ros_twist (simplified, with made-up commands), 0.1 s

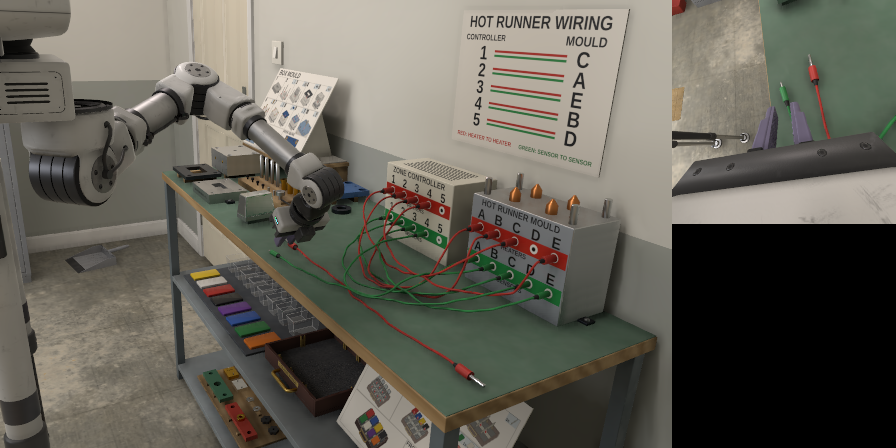R 654 93 59, -2 71 -70, 100 3 0, 19. Base. Camera 147 -995 505, 48 82 -32, 87 -49 3

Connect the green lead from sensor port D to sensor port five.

twist: {linear: {x: 0.000, y: 0.005, z: -0.004}, angular: {x: 0.00, y: 0.00, z: 0.00}}
gripper: {position: 0.019}
cmd_vel: {linear: {x: 0.000, y: 0.000}, angular: {z: 0.00}}
